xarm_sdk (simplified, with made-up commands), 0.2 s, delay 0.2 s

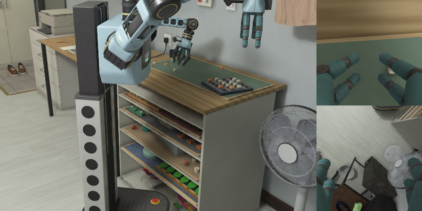R 492 -240 397, 0 0 -100, 0 100 0, 112, tips 19 -66 131, 19 66 131, -19 66 131, -19 -66 131. L 196 578 78, -26 -24 -94, -66 75 -1, 28, tips 19 22 131, 19 -22 131, -19 -22 131, -19 22 131. Base. Camera 377 -1387 636, -14 91 -39, 99 15 1
right.set_servo_cartesian([492.1, -240.2, 397.1, 180.0, -0.1, 180.0])
right.set_gripper_position(850)
right.move_thumb(18.6, -65.8, 131.2)
right.move_index(18.6, 65.7, 131.2)
right.move_middle(-18.6, 65.7, 131.2)
right.move_ring(-18.6, -65.7, 131.2)
left.set_servo_cartesian([195.8, 578.1, 78.0, -179.3, -20.6, -138.9])
left.set_gripper_position(215)
left.move_thumb(18.6, 22.2, 131.1)
left.move_index(18.6, -22.2, 130.8)
left.move_middle(-18.6, -22.3, 131.3)
left.move_ring(-18.6, 22.3, 130.9)
base.move(0.0, 0.0, 0.0)

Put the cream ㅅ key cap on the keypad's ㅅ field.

right.set_servo_cartesian([492.5, -239.9, 397.0, 180.0, -0.2, 180.0])
left.set_servo_cartesian([158.2, 616.0, 44.9, -179.9, -20.9, -136.9])
left.set_gripper_position(220)
left.move_thumb(18.6, 22.5, 130.6)
left.move_index(18.6, -22.8, 130.6)
left.move_middle(-18.6, -22.8, 131.4)
left.move_ring(-18.6, 22.4, 130.9)
